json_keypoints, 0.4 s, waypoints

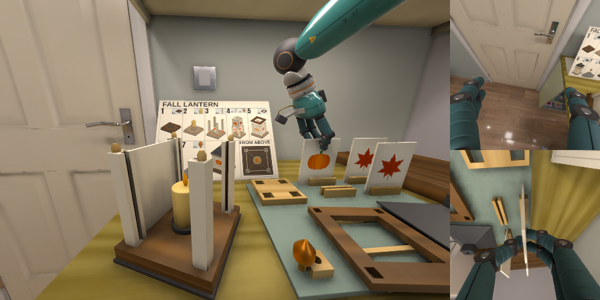R 599 -260 129, 8 -48 -87, 99 9 5, 0, tips 0 -8 145, 12 8 146, -12 7 147. L 318 472 316, 75 15 -64, 21 -98 1, 126, tips 0 75 145, 12 -74 147, -12 -74 147. Base. Head 0 14. Camera 201 0 213, 97 0 -24, 0 -100 0
{"right": {"points": [588.5, -202.2, 233.8, 588.7, -261.2, 128.9, 608.6, -259.5, 129.9], "thumb": [0.0, -8.4, 145.0], "index": [11.5, 7.7, 146.4], "middle": [-11.5, 7.4, 146.5]}, "left": {"points": [227.9, 453.5, 392.8, 333.5, 400.5, 316.9, 303.1, 543.4, 315.4], "thumb": [0.0, 75.1, 145.4], "index": [11.5, -74.1, 146.5], "middle": [-11.5, -74.1, 146.5]}, "base": [0.0, 0.0, 0.000], "head": [-0.001, 0.245]}

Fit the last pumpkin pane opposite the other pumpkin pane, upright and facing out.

{"right": {"points": [587.9, -202.3, 244.2, 588.2, -261.4, 139.3, 608.1, -259.6, 140.2], "thumb": [0.0, 11.3, 133.9], "index": [11.5, -8.0, 138.7], "middle": [-11.5, -8.4, 138.8]}, "left": {"points": [227.9, 453.6, 393.6, 333.4, 400.6, 317.5, 302.9, 543.5, 316.0]}, "base": [0.1, -0.1, 0.000], "head": [0.005, 0.244]}
